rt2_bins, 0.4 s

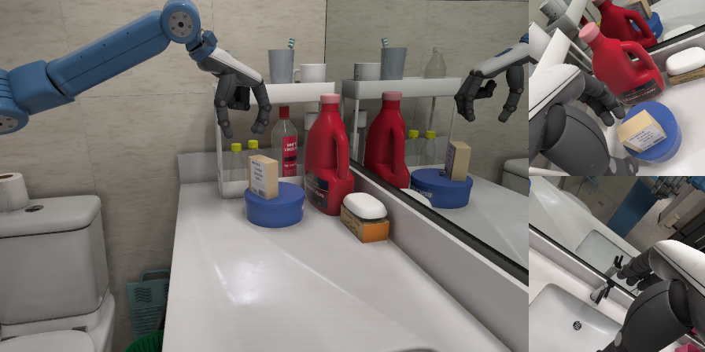R 639 44 1297, 0 0 -100, 100 0 0, 136, tips 21 -15 175, 30 148 177, 6 149 178, -18 150 173, -40 147 146. L 648 667 1063, 2 1 -100, -91 -41 -2, 62, tips 21 -25 176, 34 -108 178, 9 -108 178, -14 -56 91, -30 -55 84. Camera 543 -163 1226, 17 93 -33, 98 -19 -2

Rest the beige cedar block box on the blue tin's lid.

0 128 128 128 128 128 128 0 128 128 128 128 128 128 128 128 128 128 128 128 128 128 128 116 123 135 128 128 128 139 128 128 128 128 128 128 128 128 128 128 127 130 128 128 128
